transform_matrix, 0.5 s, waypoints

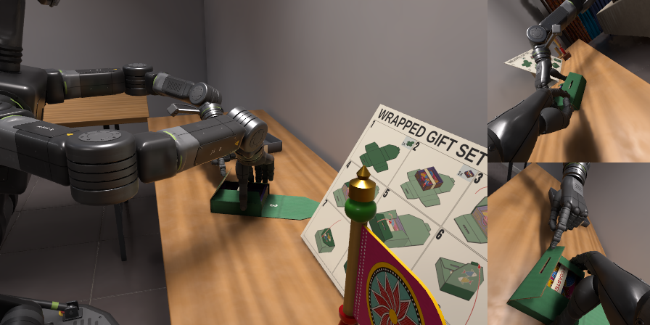R 589 -230 787, 3 5 -100, 50 87 6, 96, tips 15 -23 118, 21 105 124, 4 104 126, -12 105 122, -28 99 105. L 556 -97 799, 2 -27 -96, -8 96 -27, 0, tips 33 -78 95, 31 -109 121, 6 -40 64, -10 -38 58, -22 -37 55. Base. Camera 299 -1103 1211, 28 89 -35, 95 -31 -2
right matrix: -0.867 0.498 0.029 0.589 0.499 0.865 0.048 -0.230 -0.001 0.057 -0.998 0.787; gripper: 0.096; thumb: 0.015 -0.023 0.118; index: 0.021 0.105 0.124; middle: 0.004 0.104 0.126; ring: -0.012 0.105 0.122; little: -0.028 0.099 0.105
left matrix: -0.997 -0.077 0.022 0.556 -0.080 0.960 -0.268 -0.097 0.000 -0.269 -0.963 0.799; gripper: 0.000; thumb: 0.033 -0.078 0.095; index: 0.031 -0.109 0.121; middle: 0.006 -0.040 0.064; ring: -0.010 -0.038 0.058; little: -0.022 -0.037 0.055
base: 0.000 0.000 0.000

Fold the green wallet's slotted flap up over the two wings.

right matrix: -0.869 0.495 0.023 0.587 0.496 0.867 0.047 -0.230 0.003 0.052 -0.999 0.783; thumb: 0.013 -0.008 0.122; index: 0.021 0.086 0.129; middle: 0.004 0.088 0.126; ring: -0.012 0.100 0.124; little: -0.028 0.100 0.105
left matrix: -0.999 0.049 -0.011 0.575 0.050 0.983 -0.177 -0.102 0.003 -0.178 -0.984 0.786; index: 0.026 -0.113 0.120; middle: 0.006 -0.040 0.065; little: -0.022 -0.038 0.055
